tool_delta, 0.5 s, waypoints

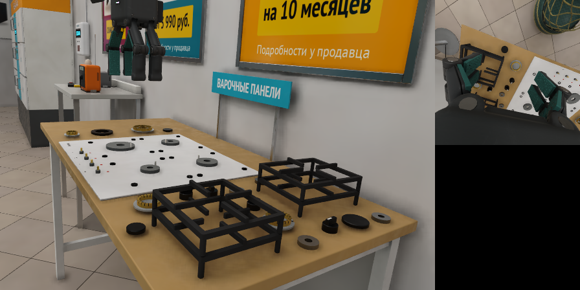R -149 38 628, 0 100 0, -59 0 80, 100. Base. Camera 344, 2 24 97, 100 -7 0

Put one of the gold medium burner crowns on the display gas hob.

R465534592500500475475
